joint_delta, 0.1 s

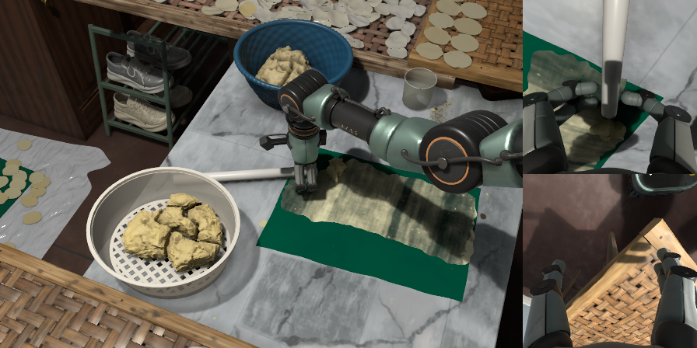R joints 1 32 111 34 -109 -78, 410 -362 93, 0 0 -100, 0 100 0, 126, tips 0 -75 146, 12 74 147, -12 74 147. L joints 44 23 31 19 -75 141, 596 467 1, 6 -2 -100, 95 -32 7, 29, tips 0 23 128, 12 -23 129, -12 -23 129. Torso joints 695. Camera -95 781 928, 60 -20 -77, -36 -93 -5

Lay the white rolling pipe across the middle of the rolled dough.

R501498499497499499500 L512497470495519494507t500504501i500498502m500498502
